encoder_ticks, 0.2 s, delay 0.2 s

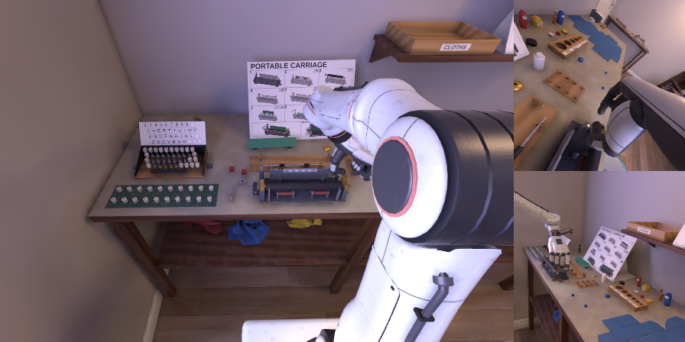R joints 2 8 110 -63 79 84, 551 -150 71, 0 0 -100, 0 -100 0, 11, tips 26 42 155, 26 85 157, 9 64 89, -14 61 80, -32 59 72. Torso joints 409. Base. Camera 23 155 628, 71 -2 -71, -2 -100 0
2072,2144,3300,1330,2941,3009,11,26,42,155,26,85,157,9,64,89,-14,61,80,-32,59,72,409,0,0,2048

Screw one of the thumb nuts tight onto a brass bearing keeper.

2094,2121,3329,1331,2918,3006,8,24,45,154,26,84,156,9,64,90,-14,61,80,-31,59,72,409,0,0,2048
